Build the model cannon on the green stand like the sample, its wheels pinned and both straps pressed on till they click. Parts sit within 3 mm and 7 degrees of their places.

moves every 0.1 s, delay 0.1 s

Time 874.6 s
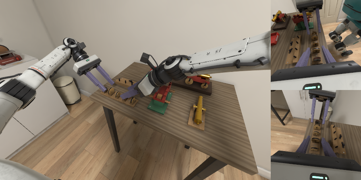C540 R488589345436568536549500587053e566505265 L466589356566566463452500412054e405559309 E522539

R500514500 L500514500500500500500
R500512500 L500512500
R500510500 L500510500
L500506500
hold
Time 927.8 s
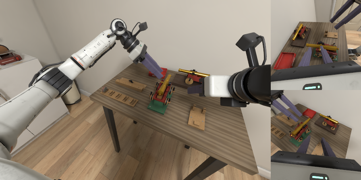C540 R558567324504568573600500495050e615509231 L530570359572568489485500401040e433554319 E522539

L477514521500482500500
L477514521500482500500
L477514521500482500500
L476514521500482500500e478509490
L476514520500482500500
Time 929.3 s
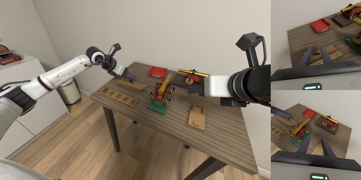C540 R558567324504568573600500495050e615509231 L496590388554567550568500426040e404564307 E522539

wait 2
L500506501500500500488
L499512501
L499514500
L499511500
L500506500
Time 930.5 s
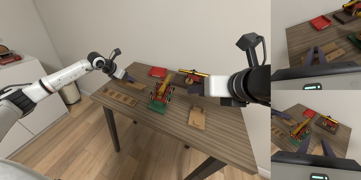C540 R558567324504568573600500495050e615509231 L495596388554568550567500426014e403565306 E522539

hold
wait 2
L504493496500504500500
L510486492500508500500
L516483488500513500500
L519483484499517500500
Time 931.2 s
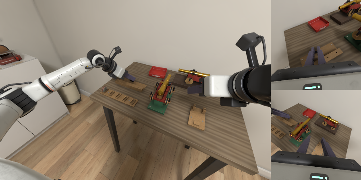C540 R558567324504568573600500495050e615509231 L497593386557568546563500422013e404564307 E522539

L520484482499518500500
L521484482500518500500
L521485482500519500500
L520486482500519500500
L520486482500518500500
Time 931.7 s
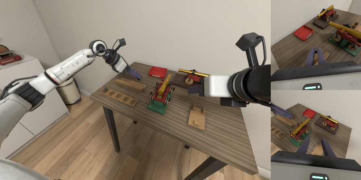C540 R558567324504568573600500495050e615509231 L508584377569568524533500406013e411562311 E522539

L521487481500518500500
L521488481500518500500
L520489481500518500500
L520489480500518500500
L520490480500518500500
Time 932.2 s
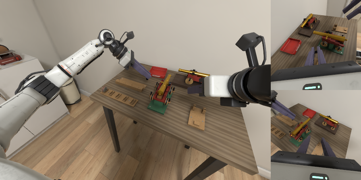C540 R558567324504568573600500495050e615509231 L520577366573568499498500400013e422559316 E522539

L520490481500518500500
L520490481500518500500
L520491480500518500500
L518492482500517501500
L512497488500512501500
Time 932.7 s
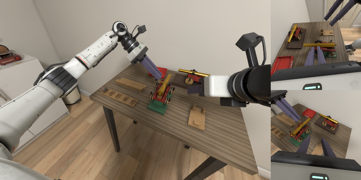C540 R558567324504568573600500495050e615509231 L531571355569568474464500407013e439553320 E522539

L506503494500506500500
L502504498
hold
hold
hold
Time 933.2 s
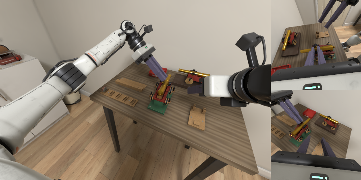C540 R558567324504568573600500495050e615509231 L534571352565568465453500412013e446550320 E522539

L500500500
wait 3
L501501500500501500500
L501502499
L501503499
L500504500
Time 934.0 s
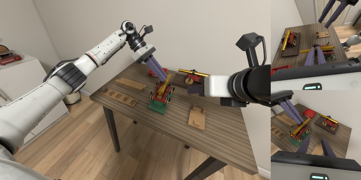C540 R558567324504568573600500495050e615509231 L535572351564568465452500412013e446550320 E522539

L500504500
L500503500
L500501500
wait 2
L500504500
L500508500
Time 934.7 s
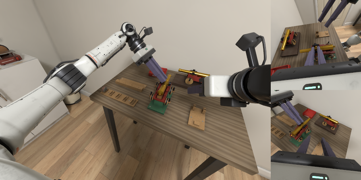C540 R558567324504568573600500495050e615509231 L535573352564568465452500412013e446551320 E522539

L500512500
L500516500500500501500
L500516500
hold
L500510500
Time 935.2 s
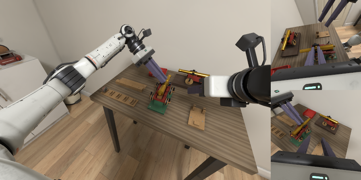C539 R558567324504568574600500495050e616509231 L535574352566566465453501412013e445553320 E522539

L500506500
L500501500
L500497500
hold
hold
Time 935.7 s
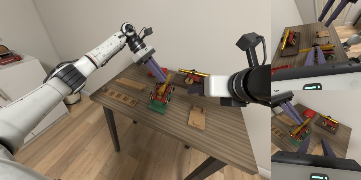C540 R558567324504568573600500495050e615509231 L534574351564568465452500412013e446552320 E522539

L500497500
hold
hold
hold
L500497500500500499513
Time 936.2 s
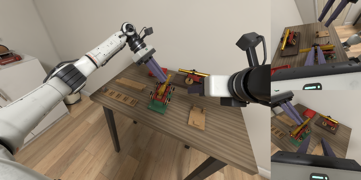C540 R558567324504568573600500495050e615509231 L535573351564568465452500412013e446551320 E522539

hold
hold
hold
hold
hold
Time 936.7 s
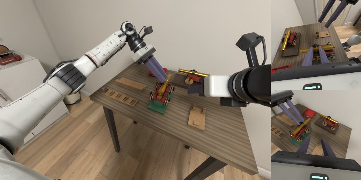C540 R558567324504568573600500495050e615509231 L535572351565568465452500412026e446551320 E522539

hold
hold
hold
L497494502
L491487504500500500524
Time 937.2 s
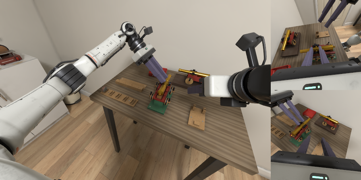C540 R558567324504568573600500495050e615509231 L534573352565568465452500412026e446551320 E522539

L481486506
L471490508
L465491510
L462490511
L465491510
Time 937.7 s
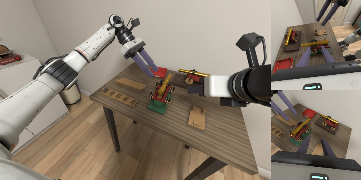C540 R558567324504568573600500495050e615509231 L520566356565568465453500412050e440548320 E522539

L470492508
L478495505
L485496504
L493498502
hold
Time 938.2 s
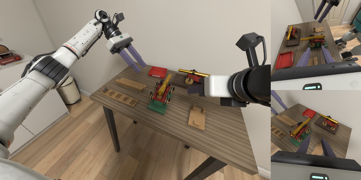C540 R558567324504568573600500495050e615509231 L508563360565568465453500412050e433545320 E522539

hold
hold
hold
L500500500
hold
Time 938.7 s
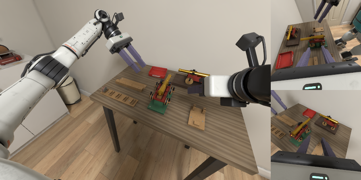C540 R558567324504568573600500495050e615509231 L508563359565568465452500412050e433545320 E522539

hold
hold
hold
hold
hold
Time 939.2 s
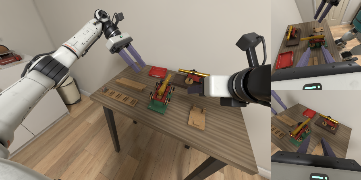C540 R558567324504568573600500495050e615509231 L508563359565568465452500412050e433545320 E522539

done
